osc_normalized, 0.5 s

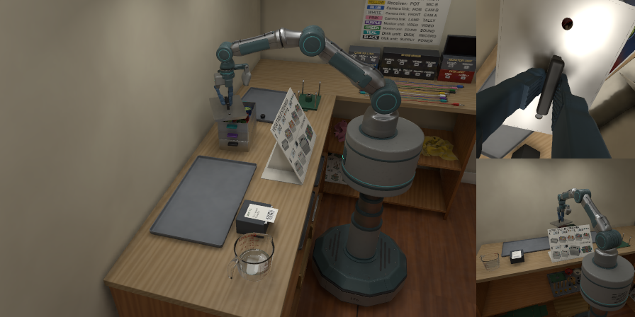R 729 91 248, -1 0 -100, -89 -45 1, 15. Base. Camera 152 1687 1116, 26 -77 -58, -95 -30 -3

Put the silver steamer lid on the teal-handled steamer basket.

[0.000, 0.015, -0.001, 0.000, 0.000, 0.000, 0.99, 0.000, -0.057, 0.000]
